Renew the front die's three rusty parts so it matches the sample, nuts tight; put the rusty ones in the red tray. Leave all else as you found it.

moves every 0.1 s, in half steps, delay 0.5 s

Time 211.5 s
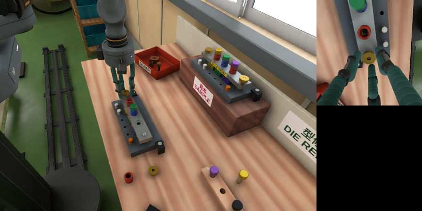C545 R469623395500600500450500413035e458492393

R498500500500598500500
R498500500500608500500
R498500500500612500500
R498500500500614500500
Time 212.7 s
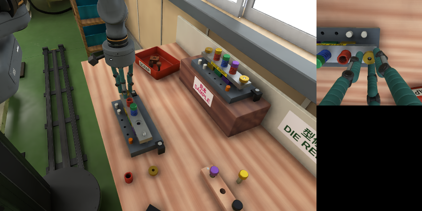C545 R469623395500600500413500549028e453493393

R500500500500614498500
R500500500500612498500
R500500500500614498500e484506502
R500500500500612500500
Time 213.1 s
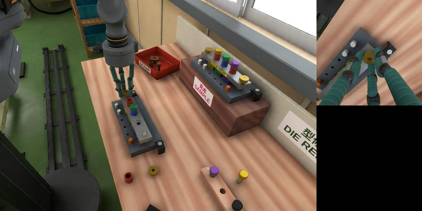C545 R469624395499600499478501598028e449494394

R500500498500614500500
R500500498500614500500
R500500498500614500500
R500500498498612500500
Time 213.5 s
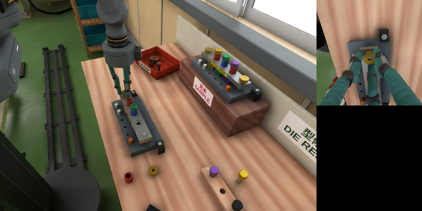C545 R469624395499600500566501575028e447495394

R500500498498612500500
R498500498500612500500e484506500
R498500498500604500500
R498500498498588500500
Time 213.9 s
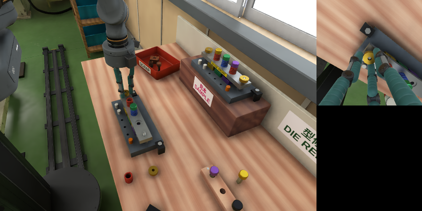C545 R469624395499600500599501511028e446496394

R498500498500552500500
R498500498500518500500
hold
hold
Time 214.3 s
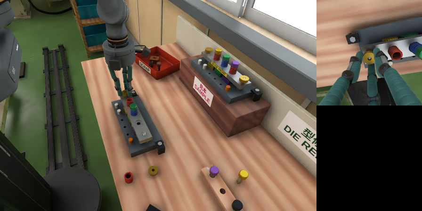C545 R469624395499600500576501435028e444497394

R498500498498498500510
R498500498498490500500
R498500500500460500500
R502500500500430500500
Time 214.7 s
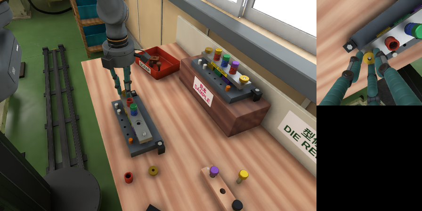C545 R469624395500600500551500414028e443497394

R502500500500406500500
R500500500500392500500
R500500500500388500500
R500500500500388500500
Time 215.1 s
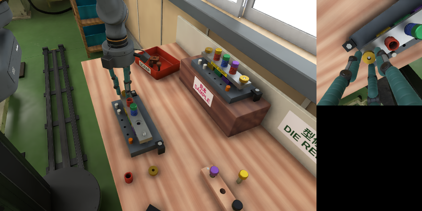C545 R469624395500600500556500417037e443497394

R500500500500386500500
R500500502500386500500
R500500500500388500500
R500500500500386500500e502502500
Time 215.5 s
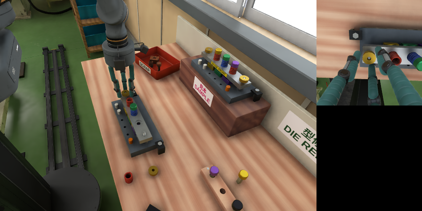C545 R469624395500600500599500483038e445496394

R500500500500388500500
R500500500500388500500
R500500500498386500500
R502500500498388500500
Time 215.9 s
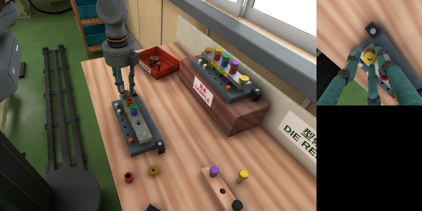C545 R469624395500600500584500554038e446496394

R500500500500388502500
R498500500500388502500
R500500500500386500500
R500500500500386500500
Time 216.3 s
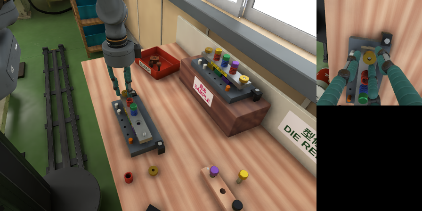C545 R469624395500600500517500599038e447495394

R500500500500388500500
R500500500500388502500
R500500500500390502500
R502500500500388500500e510498498
